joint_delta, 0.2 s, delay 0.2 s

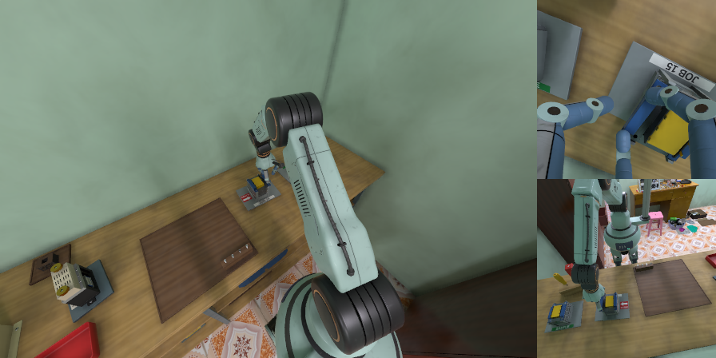R joints 16 47 83 -11 46 -90, 552 -203 111, -3 -15 -99, 15 98 -16, 47, tips 0 -25 144, 32 13 146, -33 14 146. Torso joints 316. Base. Camera 34 164 768, 55 -39 -73, -58 -82 0

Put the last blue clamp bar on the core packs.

R493499505498492481485t500500500i487498497m514497497
